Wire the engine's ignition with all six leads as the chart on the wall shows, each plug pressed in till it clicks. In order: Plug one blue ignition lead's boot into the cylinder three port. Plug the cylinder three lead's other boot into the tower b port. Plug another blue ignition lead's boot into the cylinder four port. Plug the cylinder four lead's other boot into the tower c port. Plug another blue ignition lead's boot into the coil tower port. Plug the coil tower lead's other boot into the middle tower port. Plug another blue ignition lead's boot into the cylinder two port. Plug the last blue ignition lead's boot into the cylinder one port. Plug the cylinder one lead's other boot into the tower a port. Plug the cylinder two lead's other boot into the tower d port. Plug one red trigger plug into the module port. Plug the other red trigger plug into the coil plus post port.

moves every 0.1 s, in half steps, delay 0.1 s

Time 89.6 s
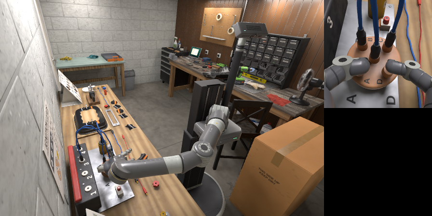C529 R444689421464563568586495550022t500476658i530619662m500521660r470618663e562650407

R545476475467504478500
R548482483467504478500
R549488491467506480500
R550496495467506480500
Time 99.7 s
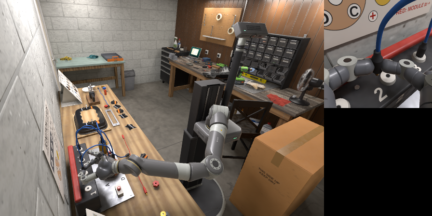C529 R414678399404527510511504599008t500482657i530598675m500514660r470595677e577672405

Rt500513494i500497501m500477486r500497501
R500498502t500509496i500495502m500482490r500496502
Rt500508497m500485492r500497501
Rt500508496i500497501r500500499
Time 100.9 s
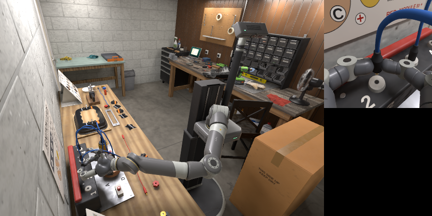C529 R412678403404527511513504599009t500482657i530594676m500514661r470594676e575671406

R504516497501500494500
R502516500
R500516502
R500512502
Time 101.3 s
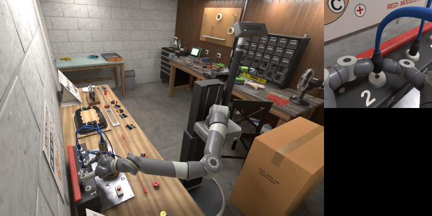C529 R412682403405530512514503599009t500482657i530594676m500514661r470594676e575671406

R500510500
R500510500
R498512502
R500516500
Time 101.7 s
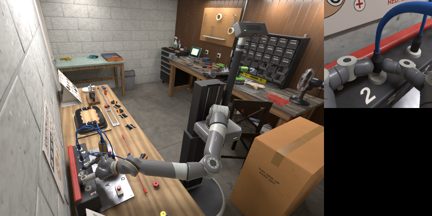C529 R412684403405530512514503599009t500482657i530594676m500514661r470594676e575672406

R498522500t500510495m500482489
R498528500t500512494m500479487e498504500
R498528500t500513493m500477485e500498498
R498532500t500515492m500474483e500500500
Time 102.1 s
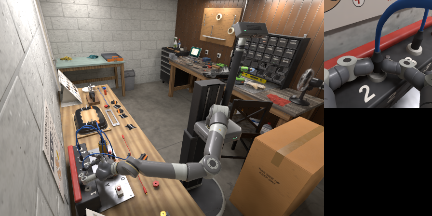C529 R412686403405529512513503599009t500482657i530594676m500514660r470594676e575672406

R496528501t500517490m500472480
Rm500471480
hold
hold
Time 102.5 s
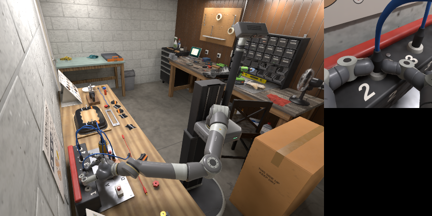C529 R412687403405529512513503599009t500482657i530594676m500514660r470594676e575672406

hold
hold
hold
hold
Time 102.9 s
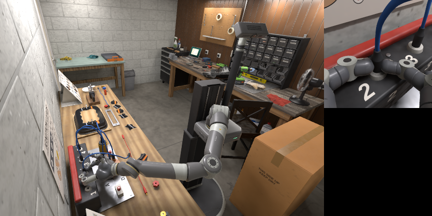C529 R412687403405529512513503599009t500482657i530594676m500514660r470594676e575672406

R498512500t500515492m500475484
R498502500t500506497m500488494
R498500500t500499500m500499500
Rt500498500m500501500
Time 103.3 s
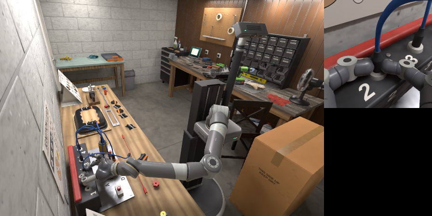C529 R412687403405530512514503599009t500482657i530594676m500514660r470594676e576671405

Rt500497500m500503500
Rt500496500m500504500
Rt500493501i500513494m500507500r500513494
R502498500i500517491m500507500r500520489
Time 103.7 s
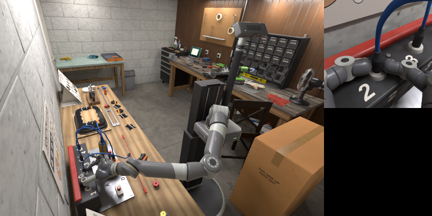C529 R412687403405530512514503599018t500477657i530597675m500519661r470597675e575671406

R518492497t500498501i500517490m500504500r500517490
R535486491t500501500i500516489m500501499r500516489
R536484467i500514489r500512491
R528486443498500498500t500501500i500510492r500506495
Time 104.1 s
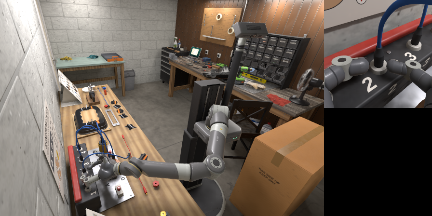C529 R417685399405530511513504599024t500475658i530619662m500522660r470617663e581670404

R532486425495500497500r500508494e516502496
R540484413493500495500i500503498e518500495
R557486415491502493500e527492490
R569492428488504490500e537486487
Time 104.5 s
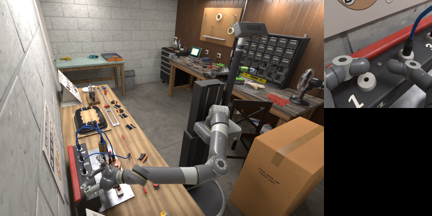C529 R424682384406533510513507599024t500476658i530624657m500522660r470625657e583670403

R584502452486508486500e555486486
R594508483483512482500e569486486
R594514519481514482500
R586518548483514482500
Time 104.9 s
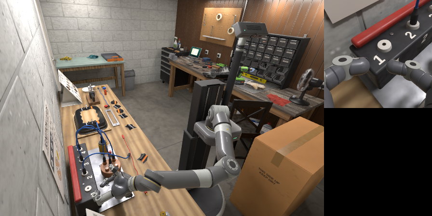C529 R443683376411544512521517596024t500476658i530624657m500522660r470625657e595667400

R576518566485514482500
R571516577487516482500
R565512586491516481500e550472497
R557506591495514482500
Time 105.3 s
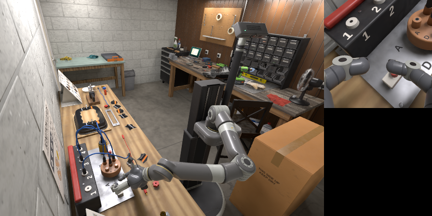C529 R462687393420557515535525590024t500476658i530624657m500522660r470625657e615661398

R548500594497514482500
R542494597499514482500
R535490602502514484500
R529486603502514484500
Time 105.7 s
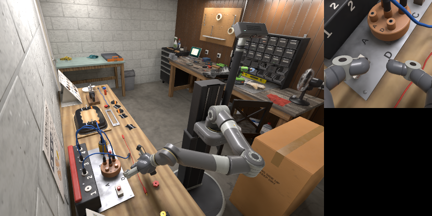C529 R472686414428566521546521586024t500476658i530625657m500522660r470625657e620651397

R525482604504512483500
R519480604504512483500e477444497
R515480605504512483500e467444499
R513480607504512483500e460444500
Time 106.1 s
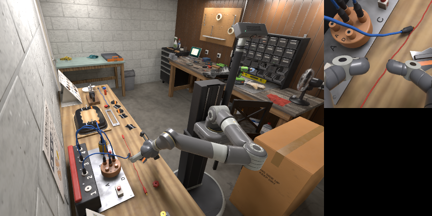C529 R477683436439574528555514583024t500476658i530625657m500522660r470625657e616638397

R511478606502510484500e454438502
R509482606500510486500e450440505
R505484608498510486500e441442508
R501486607498510486500e431440514
